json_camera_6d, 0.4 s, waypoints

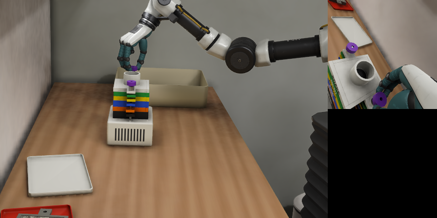R -99 -138 1778, -5 95 31, -82 14 -56, 20, tips 16 30 124, 23 65 125, 6 65 125, -10 43 56, -22 42 51. Base. Camera 623, 5 -95 -30
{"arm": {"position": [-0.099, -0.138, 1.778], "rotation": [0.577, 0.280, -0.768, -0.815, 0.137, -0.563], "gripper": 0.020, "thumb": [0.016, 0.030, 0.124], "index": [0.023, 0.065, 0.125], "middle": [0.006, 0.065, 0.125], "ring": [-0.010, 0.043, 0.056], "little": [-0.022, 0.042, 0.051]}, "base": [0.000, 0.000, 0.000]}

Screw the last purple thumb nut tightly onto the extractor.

{"arm": {"position": [-0.099, -0.138, 1.778], "rotation": [0.577, 0.277, -0.768, -0.815, 0.140, -0.562], "gripper": 0.005, "thumb": [0.017, 0.045, 0.120], "index": [0.022, 0.058, 0.123], "middle": [0.006, 0.058, 0.123], "ring": [-0.010, 0.043, 0.056], "little": [-0.022, 0.042, 0.051]}, "base": [0.000, 0.000, 0.000]}
